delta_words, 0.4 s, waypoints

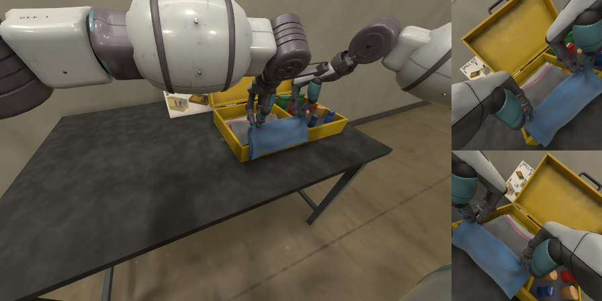R 273 276 529, 1 100 -1, -57 2 82, 0, tips 20 48 152, 31 60 154, 5 62 153. L 108 277 461, 0 100 0, 18 0 -98, 0, tips 21 -43 153, 29 -60 154, 5 -56 153. Base. Head -22 42. Camera 434, 0 67 74, 100 0 0

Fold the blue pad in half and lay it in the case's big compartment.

R left 17 down 23 away 39 tipaway 0t506532485i497479489m502491495 L left 16 down 23 away 39 tipaway 0t504467486i500520490m502507496 B500500500 E500500
